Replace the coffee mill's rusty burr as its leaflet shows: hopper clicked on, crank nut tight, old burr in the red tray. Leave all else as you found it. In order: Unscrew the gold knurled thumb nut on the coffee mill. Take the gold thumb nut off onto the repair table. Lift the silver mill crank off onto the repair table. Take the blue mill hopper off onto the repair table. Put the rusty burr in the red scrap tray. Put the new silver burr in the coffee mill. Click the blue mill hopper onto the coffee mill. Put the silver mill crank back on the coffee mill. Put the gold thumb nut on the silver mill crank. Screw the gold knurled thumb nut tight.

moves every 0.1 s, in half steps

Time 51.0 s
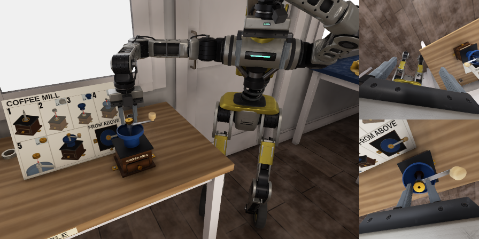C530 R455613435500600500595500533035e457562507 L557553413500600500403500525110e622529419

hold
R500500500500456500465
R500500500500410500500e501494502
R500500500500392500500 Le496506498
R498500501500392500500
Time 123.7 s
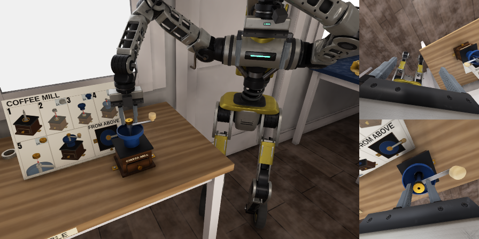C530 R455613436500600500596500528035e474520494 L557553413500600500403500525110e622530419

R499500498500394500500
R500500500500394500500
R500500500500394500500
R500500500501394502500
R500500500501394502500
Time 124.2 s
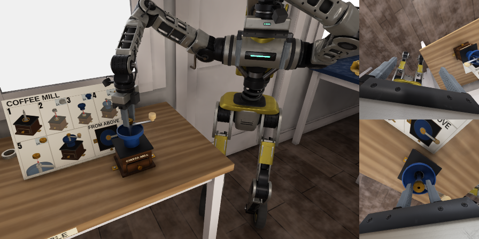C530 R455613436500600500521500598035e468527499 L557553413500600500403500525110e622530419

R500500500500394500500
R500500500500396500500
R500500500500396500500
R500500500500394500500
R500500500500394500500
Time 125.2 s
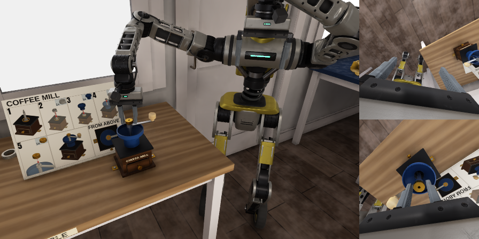C530 R455613436500600500401500484035e462538505 L557553413500600500403500525110e622530419

R500500500500394500500
R500500500500394500500
R500500500500394500500
R500500500500394500500
R500500500500394500500
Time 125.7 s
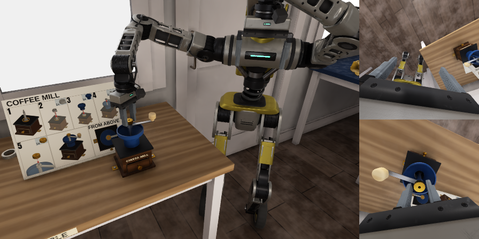C530 R455613436500600500458500409035e461540506 L557553413500600500403500525110e622530419

R500500500501394502500e495516503
R500500500501394502500
R500500500500394500500
R500500500500402500500
R500500500500438500500
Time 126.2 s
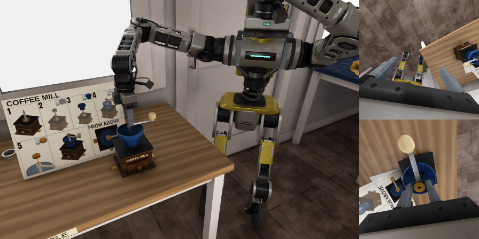C530 R455613436500600500550500413035e460543506 L557553413500600500403500525110e622530419

hold
R500500500500496500500
hold
hold
R500500500500548500465
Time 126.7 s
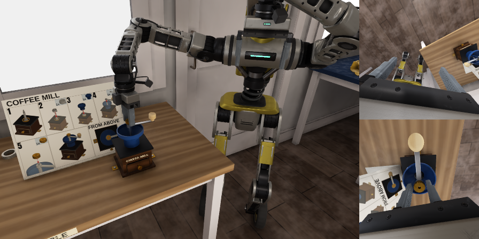C530 R455613436500600500559500419035e460543506 L557553413500600500403500525110e622530419

R500500500500594500500
R500498500500612500500
R498498501500612500500e502496499
R499498503500612500500
R499498503500614500500
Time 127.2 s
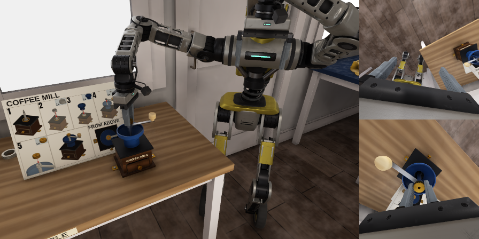C530 R455613435500600500469500405026e461541506 L557553413500600500403500525110e622530419

R499500503500614500500
R499500503499614498500
R499500503499614498500
R499500503500614500500
R499500503500612500500e505488497
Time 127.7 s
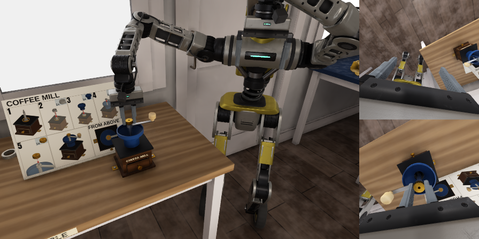C530 R455613435500600499402500479026e463537504 L557553413500600500403500525110e622530419

R499500503500612500500
R499500503502614499500
R501500502502614499500
R501500502500614500500e506486494
R501500502500612500500
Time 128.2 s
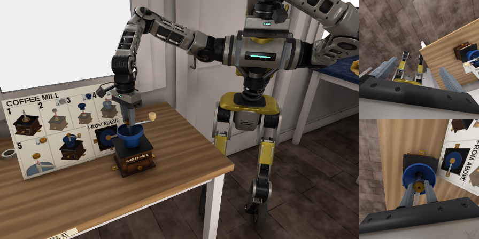C530 R455613435499600500433500574026e464533503 L557553413500600500403500525110e622530419

R501500502499612498500
R501500502499614498500
R501500502499614498500
R501500502499614498500
R501500502500612500500
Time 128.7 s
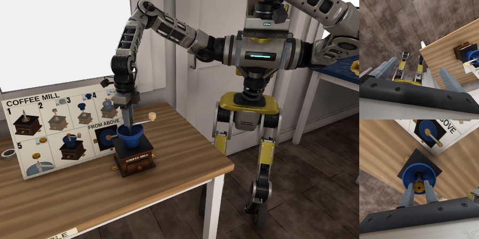C530 R455613436500600500530500595026e468527499 L557553413500600500403500525110e622530419

R501500502500612500500
R501500502500614500500
R501500502500614500500
R501500502500612500500
R501500502500606500500
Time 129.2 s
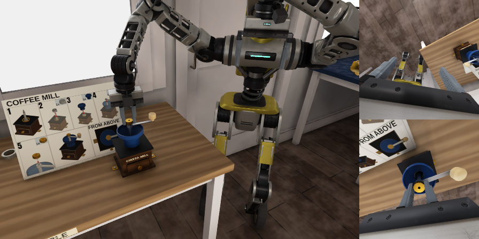C530 R455613436500600500597500523026e474519493 L557553413500600500403500525110e622530419

R500500500500568500500
hold
hold
hold
R501500502500454500510e484514519
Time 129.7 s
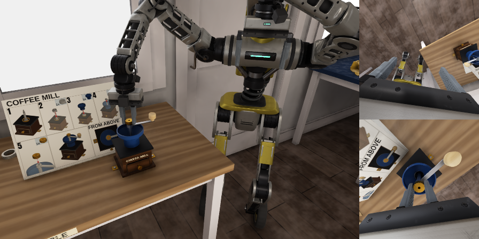C530 R455613436500600500600500493026e477517491 L557553413500600500403500525110e622530419

R501500502500408500509
R500500500500388500500
R499498498500386500500
R499500498500386500500
R500500500500386500500
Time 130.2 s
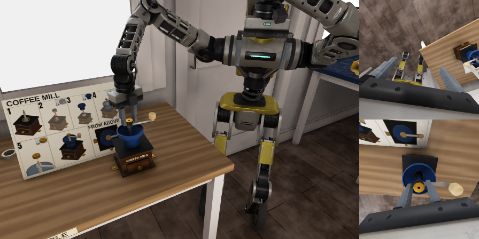C530 R455613436500600500563500577035e470524498 L557553413500600500403500525110e622530419

R500500500500386500500
R500500500500386500500
R500500500500388500500
R500500500500388500500
R500500500498386501500
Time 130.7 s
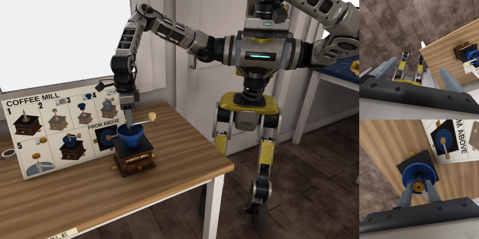C530 R455613436500600500465500594035e466531502 L557553413500600500403500525110e622530419

R500502500498386501500
R500502500501386502500
R500500500501388502500
R500498500500388500500
R500500500500386500500e489524509
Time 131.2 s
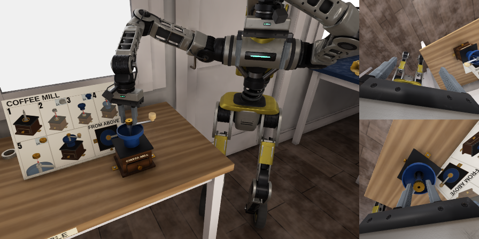C530 R455613436500600500401500517035e463536504 L557553413500600500403500525110e622530419

R500502500500386500500
R500502500500386500500
R500500500500386500500
R500498500500386500500
R500500500501388502500
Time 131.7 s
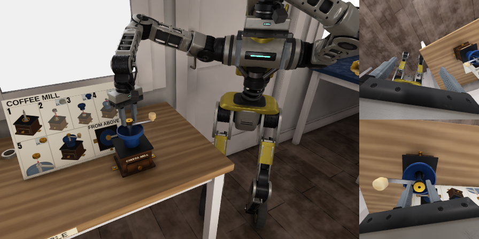C530 R455613436500600499436500423035e461540506 L557553413500600500403500525110e622530419

R500500500501388502500
R500500500500386500500
R500500500500386500500e495516503
R500500500500386500500
R500500500501394502500
